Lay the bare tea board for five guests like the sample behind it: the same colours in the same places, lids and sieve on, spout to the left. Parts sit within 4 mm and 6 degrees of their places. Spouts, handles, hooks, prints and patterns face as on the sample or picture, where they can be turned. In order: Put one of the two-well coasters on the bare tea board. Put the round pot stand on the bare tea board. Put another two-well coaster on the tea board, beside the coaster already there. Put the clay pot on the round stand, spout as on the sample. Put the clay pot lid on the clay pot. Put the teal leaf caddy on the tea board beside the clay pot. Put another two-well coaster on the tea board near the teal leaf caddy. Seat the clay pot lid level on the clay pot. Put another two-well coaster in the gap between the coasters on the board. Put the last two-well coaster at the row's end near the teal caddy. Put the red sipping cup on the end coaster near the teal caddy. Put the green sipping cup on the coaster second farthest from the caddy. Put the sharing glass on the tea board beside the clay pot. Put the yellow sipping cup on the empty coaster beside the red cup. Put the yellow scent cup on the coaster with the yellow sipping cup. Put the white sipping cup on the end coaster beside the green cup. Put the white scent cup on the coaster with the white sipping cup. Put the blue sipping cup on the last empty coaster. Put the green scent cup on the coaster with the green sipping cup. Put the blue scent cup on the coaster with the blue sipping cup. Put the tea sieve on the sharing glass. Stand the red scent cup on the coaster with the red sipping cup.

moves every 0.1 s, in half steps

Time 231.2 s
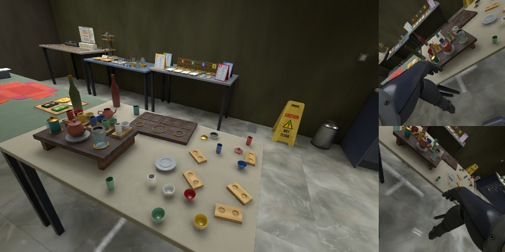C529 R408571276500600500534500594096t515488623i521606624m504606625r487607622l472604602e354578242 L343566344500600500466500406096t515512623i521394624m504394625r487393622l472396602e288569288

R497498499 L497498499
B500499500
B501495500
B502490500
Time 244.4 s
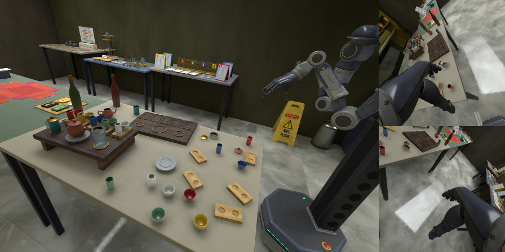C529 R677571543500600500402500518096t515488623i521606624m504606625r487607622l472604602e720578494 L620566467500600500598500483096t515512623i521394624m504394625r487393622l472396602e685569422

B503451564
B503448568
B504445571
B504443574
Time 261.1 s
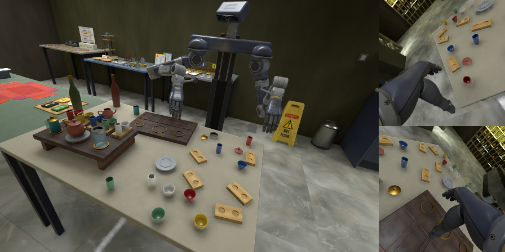C529 R493601470500600500504500400096t515488623i521606624m504606625r487607622l472604602e444566557 L611601451500600500535500594096t515512623i521394624m504394625r487393622l472396602e641608520

hold
Lr500502500
Li501500500m501500500r500520501l501508504
Li502500500r501551487l503537506
Li502500500m502500500r502561457l507561486
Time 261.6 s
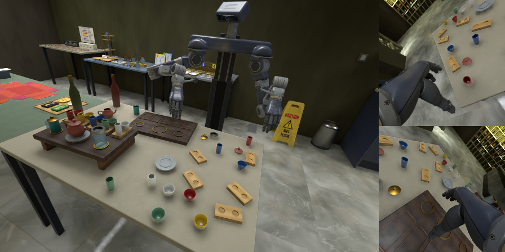C529 R493601470500600500504500400096t515488623i521606624m504606625r487607622l472604602e444567557 L611601451500600500535500594096t515512623i523395624m505394625r488434615l474423609e641608520

Lr502540448l506552460
Ll504524456
Lr501501488l500503472
Lr500500498l500500492
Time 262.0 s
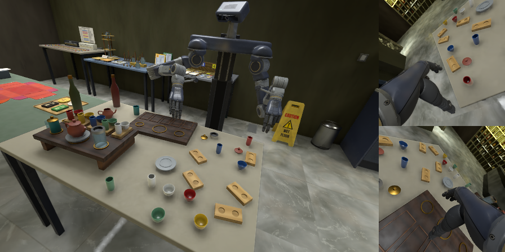C529 R493601470500600500504500400096t515488623i521606624m504606625r487607622l472604602e444567557 L611601451500600500535500594096t515512623i523394624m506394625r490460570l478461562e641608520

Lr500500498l501500498
Rr500499500 Ll501500498
Ri501500500m501500500r500480501l501492504 Lr500500498l500499498
Ri502500500m502500500r501448487l503463506 Lr500500498
Ri502500500r502438457l507439486
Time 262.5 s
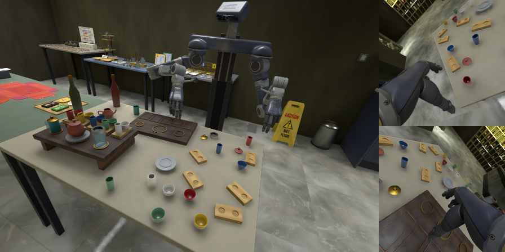C529 R493601470500600500504500400096t515488623i523605624m505606625r488565615l474577609e444567557 L611601451500600500535500594096t515512623i523394624m506394625r490460567l479461560e641608520

Rr502461448l506448460
Rr502488463l504476456
Rr501499488l500497472
Rr500500498l500500492
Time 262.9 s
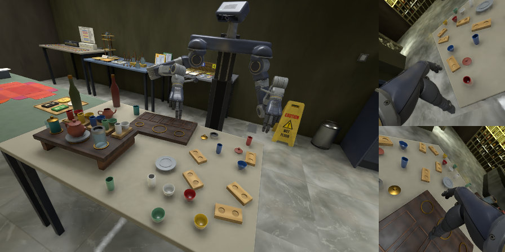C529 R493601470500600500504500400096t515488623i523606624m506606625r490540569l479539562e444567557 L611601451500600500535500594096t515512623i523394624m506394625r490460566l479461560e641608520

R502500499t500504501i500493501m500496500r500500497l500501496 L500500500t500496501i500507501m500504500
R499504487i500492501m500495500 L492508490500504500500t500488501i500514501m500512500
R497508471t500504501m500495500 L485516478500512500500m500512500
R494512453500502500500t500506501i501498500m500495500 L483520474498522501500t500494500i501504500m500505500
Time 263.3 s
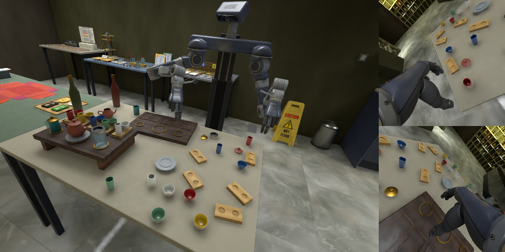C529 R492602465500600500503500400092t515492624i523597625m506601625r490540566l478539560e444567554 L609603447500600500541499591080t515501624i523408625m506405625r490460566l479461560e641607519

R494516440500504500500t500503501m500499500 L485518478498532501500t500498500
R494520436498506501500t500507501i500496500m500498500r500500499l500500499e507500448 L486516480500536500500t500494501i500503500m500503500r500499499l500500499
R493520434498506501500t500501500i500499500l501500500 L486514480500536500500t500497500i500502500
R491518433498506501500t500506501i500497501m500496500r500501499l501500499 L486516482499536503500t500495500m500502500
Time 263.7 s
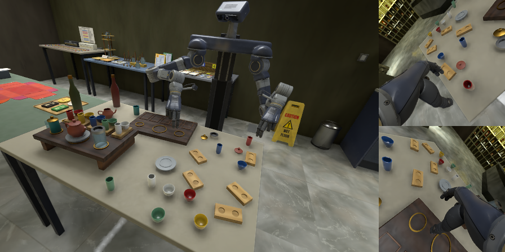C529 R490607450500600500499500400084t515498625i524595625m506598625r490540566l479539559e446567542 L606607442500600500564499576074t515497625i524409625m506408625r490459566l478461559e643605516

R491518433498506501500t500498499i500502500m501498500r500500501l500500501 L488516481499536503500t500491500i500504500m500504500r500500498l501500498
R491520433500506500500t500501500i500499500r499500500l500499500 L486514480498536501500t500501500i500499500m500501500r500500501l501500501
R493520432500506500500t500505500i500497500m500497500r500500497l500500498e517496446 L486514480500536500500
R493520432498506501500t500498499i500502500m500501500r500501500l500500501e518494448 L486516480500536500500i500498500r500500501l500500501
